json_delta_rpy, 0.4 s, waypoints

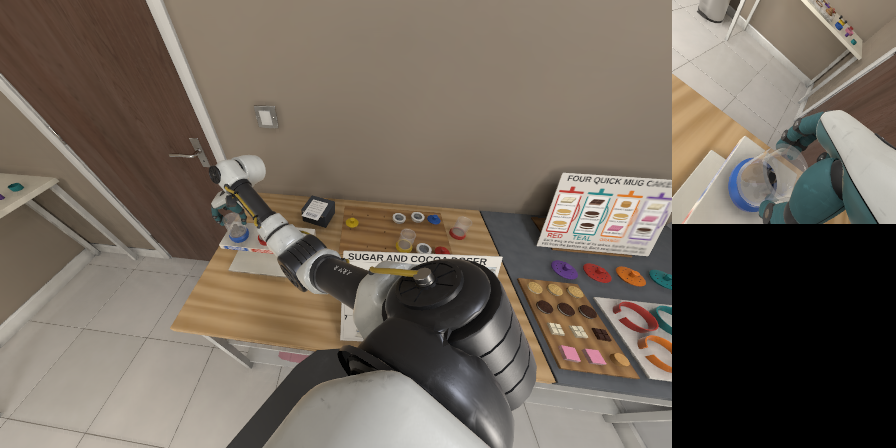R 644 -230 216, 1 -1 -100, 80 60 0, 54, tips 15 13 124, 24 82 126, 6 81 126, -10 40 66, -21 39 59. Base. Head -49 47. Camera 46 -65 757, 45 -51 -73, -75 -66 0

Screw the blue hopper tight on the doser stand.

{"arm": {"position": {"x": -0.8, "y": 0.5, "z": 0.3}, "rotation": {"roll": 0.3, "pitch": 0.0, "yaw": 2.3}, "grip": 0.36, "thumb": {"thumb_x": 2.8, "thumb_y": 38.5, "thumb_z": -10.0}, "index": {"index_x": -1.7, "index_y": -19.3, "index_z": -3.1}, "middle": {"middle_x": -0.6, "middle_y": -19.0, "middle_z": -5.0}, "ring": {"ring_x": 0.0, "ring_y": 0.0, "ring_z": -3.0}, "little": {"little_x": 1.0, "little_y": 1.0, "little_z": -2.0}}}
